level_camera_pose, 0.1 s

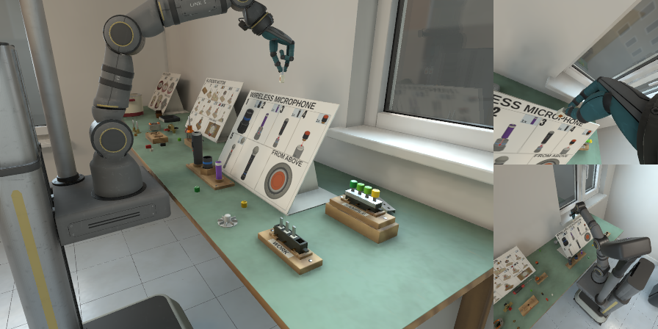R 103 33 930, 7 100 2, 99 -8 12, 0, tips 13 33 104, 14 45 105, 5 37 56. Base. Camera 379, 0 33 94, 100 1 0
R526508483507600502599492512000t500500500i500500500m500500500 B500500500

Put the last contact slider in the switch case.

R525508460507600502598493519000t501505498i501494498m500500501
